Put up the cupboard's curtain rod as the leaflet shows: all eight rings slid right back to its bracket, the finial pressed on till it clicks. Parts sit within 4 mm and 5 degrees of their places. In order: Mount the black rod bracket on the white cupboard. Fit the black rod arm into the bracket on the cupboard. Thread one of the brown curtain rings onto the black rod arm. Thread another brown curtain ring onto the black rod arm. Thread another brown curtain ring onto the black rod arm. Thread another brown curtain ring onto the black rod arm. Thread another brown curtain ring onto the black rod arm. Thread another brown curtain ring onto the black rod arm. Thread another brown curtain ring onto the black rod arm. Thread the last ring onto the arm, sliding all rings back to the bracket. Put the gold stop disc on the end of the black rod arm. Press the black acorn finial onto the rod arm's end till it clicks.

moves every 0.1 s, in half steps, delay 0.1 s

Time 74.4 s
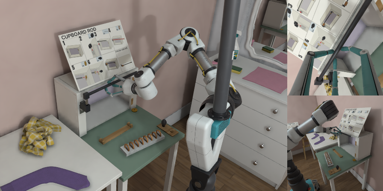C533 R467704590431533565524595478033t500490700i525514699m475514700e567636601

hold
R501498497501500502500
R501500497499500503500
R502502496
R503502498499500503500e501504502
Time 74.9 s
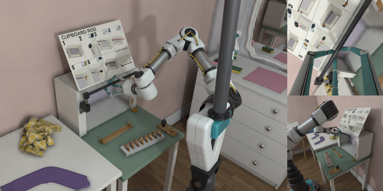C533 R467704590431532565523595478033t500490700i525514699m475514700e566636602

R505502497e500502500
R503502498501500504500e500500500
R502502496e498506501
R501502497
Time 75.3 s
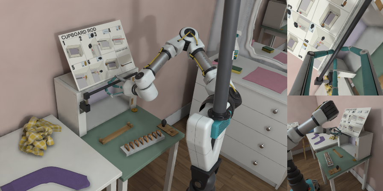C533 R467705590431531565522595478033t500490700i525514699m475514700e566636601

R501502497
R501502497
hold
hold
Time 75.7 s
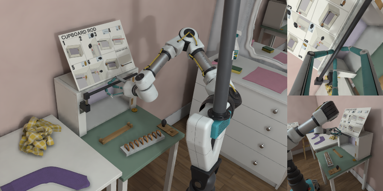C533 R467705590430530565521595478033t500490700i525514699m475514700e566637602

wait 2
R499498496
R499500496499500498500
R501504497
R502504496501502497500
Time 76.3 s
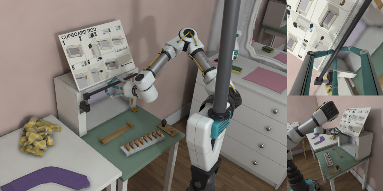C533 R467706590430531565521595478033t500490700i525514699m475514700e565637602

R502508496
R499508496
R501506497
hold
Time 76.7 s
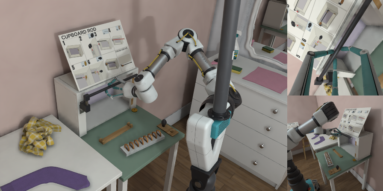C533 R467707590431531565522595478033t500490700i525514699m475514700e564638601

hold
hold
R501506497502498499500
R501514497
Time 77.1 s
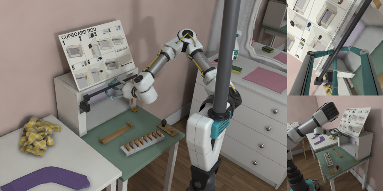C533 R467708590431531566522595478033t500490700i525514699m475514700e564638601

R501522497502498496500
R501526497504500495500
R501526497506500494500
R499524496506500494500e481512493
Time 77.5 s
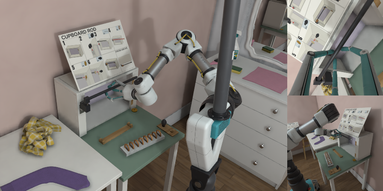C533 R467712590431532565524595479033t500490700i525514699m475514699e563640602

R499516496e486506493
R499510496503500498500
hold
hold
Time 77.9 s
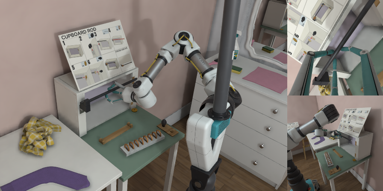C533 R467715590432532566526595482033t500490700i525515699m474513699e560641601

hold
R501496497
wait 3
R501496497
hold
hold
R501496497t500497499i507504501m491505502
hold
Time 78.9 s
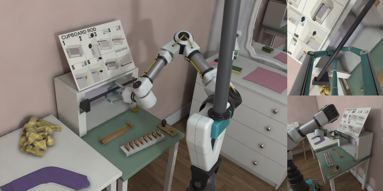C533 R467715590432532566526595482033t500490700i525515699m474513699e560641601

Rt500497499i508504501m491505501
Rt500496500i507501500m491505501
Rt500494500i506499499m491505501
Rt500494500i506498498m492505500
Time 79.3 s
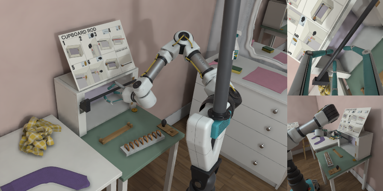C533 R467715590432532566526595482051t500486699i533521700m463519701e560641600

Rt500493500i504500498m494504499
Rt500493501i502502499m495503499
Rt500493501i500503500m494503499
Ri498502501m494503499
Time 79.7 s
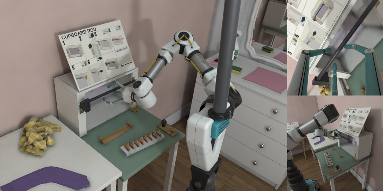C533 R467715590432532566526595482068t500476699i539521698m454525701e560641600

Ri498500501m494504499
Rm495503499
hold
hold
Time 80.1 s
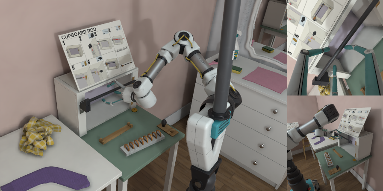C533 R467715590432532566526595482075t500472700i537522699m447529700e560641600

R502506496
R504512492
R522504475
R540492456i500499500m500501500
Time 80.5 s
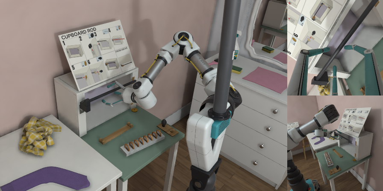C533 R467716590432532566526595482076t500472700i537522699m445530700e560641601

R551488439500498493500t500501500e495482489
R552498434496496483500e493478483
R544514432494494470500m500501500e492482484
R536528435492492462500e496486491
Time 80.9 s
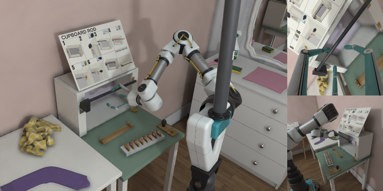C533 R475716581433536565531593481076t500473700i537521699m445531700e558639599

R530538437489488455500
R527544436488486453500
R525548437486484451500
R525548437486482451500
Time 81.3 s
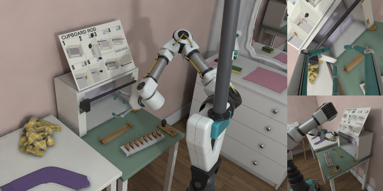C533 R480723571440554559553582479076t500473700i537521699m446531700e557638597

R524550438485482452500
R524550438484480455500e495512503
R524550438483478456500
R522552439483478456500
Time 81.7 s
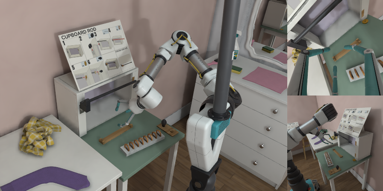C533 R485733561451572548574564480076t500473700i537521699m446531700e556639596

R523552441483476456500
R519552446481476457500
R516552453479474458500
R513552462478474460500
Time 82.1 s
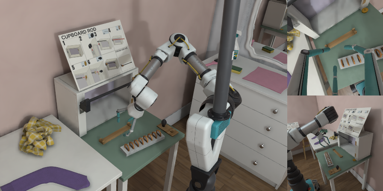C533 R489742551464586536589543485076t500473700i537521699m446531700e553643597

R508552473476472461500
R505552482475472464500
R501554490475472464500
R498554497474472465500
